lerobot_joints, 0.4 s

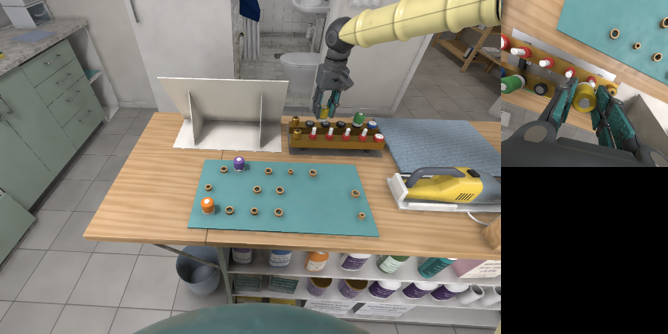R joints 130 33 35 89 -52 -65 29, 829 -279 170, 0 0 -100, -4 100 0, 34. Torso joints 652. Base. Camera 131 -4 622, 70 -3 -72, -4 -100 0
{"j1.pos": 129.8, "j2.pos": 32.6, "j3.pos": 34.7, "j4.pos": 88.8, "j5.pos": -52.4, "j6.pos": -65.1, "j7.pos": 28.6, "grip.pos": 30, "t1.pos": 652.5, "forward.pos": 0.0, "left.pos": 0.0, "turn_left.pos": 0.0}

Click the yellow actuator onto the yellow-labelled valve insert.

{"j1.pos": 126.6, "j2.pos": 33.8, "j3.pos": 33.6, "j4.pos": 78.5, "j5.pos": -51.4, "j6.pos": -68.3, "j7.pos": 25.4, "grip.pos": 22, "t1.pos": 652.8, "forward.pos": 0.0, "left.pos": 0.1, "turn_left.pos": 0.0}
